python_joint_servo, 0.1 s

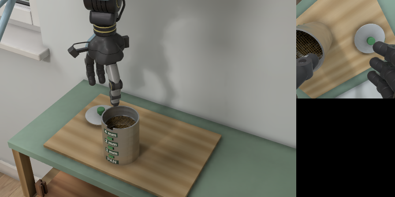R joints -7 35 17 98 -12 49 -34, 708 232 188, 0 1 -100, 44 90 1, 91, tips 0 -60 176, 30 55 178, 0 54 178, -30 54 178. Torso joints 549. Camera 69 -453 826, 62 52 -59, 65 -76 2
arm.servo_j([-0.118, 0.609, 0.304, 1.710, -0.218, 0.851, -0.600])
arm.gripper.move(0.091)
arm.move_thumb(0.000, -0.060, 0.176)
arm.move_index(0.030, 0.055, 0.178)
arm.move_middle(0.000, 0.054, 0.178)
arm.move_ring(-0.030, 0.054, 0.178)
torso.move(0.549)

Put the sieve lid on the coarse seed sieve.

arm.servo_j([-0.212, 0.636, 0.214, 1.661, -0.159, 0.855, -0.283])
arm.gripper.move(0.082)
arm.move_thumb(0.000, -0.054, 0.176)
arm.move_index(0.030, 0.050, 0.178)
arm.move_middle(0.000, 0.049, 0.178)
arm.move_ring(-0.030, 0.049, 0.178)
